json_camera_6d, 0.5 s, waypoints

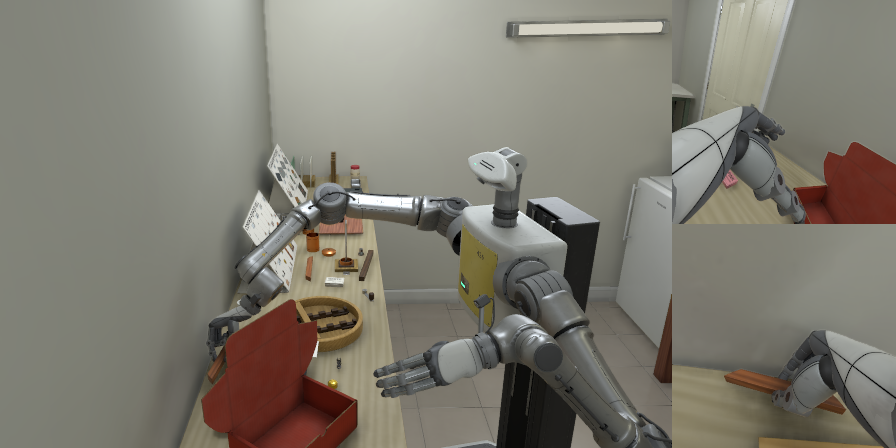R -318 365 1544, -8 98 -18, -99 -5 16, 6, tips 16 34 134, 17 65 135, 7 48 72, -11 44 64. L 116 270 1046, -77 35 53, 55 -4 83, 104, tips 9 10 133, 25 -112 135, 6 -113 135, -11 -113 131. Base. Camera 948, -2 -93 -37
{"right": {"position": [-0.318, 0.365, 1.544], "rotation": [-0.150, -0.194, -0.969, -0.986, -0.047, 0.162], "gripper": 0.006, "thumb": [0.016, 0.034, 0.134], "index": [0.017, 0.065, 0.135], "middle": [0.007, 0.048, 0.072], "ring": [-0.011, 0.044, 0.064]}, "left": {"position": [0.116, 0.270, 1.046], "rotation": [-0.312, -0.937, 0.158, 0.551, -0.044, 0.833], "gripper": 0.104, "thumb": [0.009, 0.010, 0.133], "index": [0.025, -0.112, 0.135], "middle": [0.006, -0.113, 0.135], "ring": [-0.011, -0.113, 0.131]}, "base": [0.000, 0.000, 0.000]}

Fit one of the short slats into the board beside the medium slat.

{"right": {"position": [-0.315, 0.342, 1.538], "rotation": [-0.140, -0.193, -0.971, -0.988, -0.040, 0.150], "gripper": 0.000, "thumb": [0.017, 0.048, 0.130], "index": [0.019, 0.053, 0.131], "middle": [0.007, 0.048, 0.068], "ring": [-0.011, 0.046, 0.060]}, "left": {"position": [0.116, 0.270, 1.046], "rotation": [-0.312, -0.937, 0.158, 0.551, -0.042, 0.833], "gripper": 0.104, "thumb": [0.009, 0.010, 0.133], "index": [0.025, -0.112, 0.135], "middle": [0.006, -0.113, 0.135], "ring": [-0.011, -0.113, 0.131]}, "base": [0.000, 0.000, 0.000]}
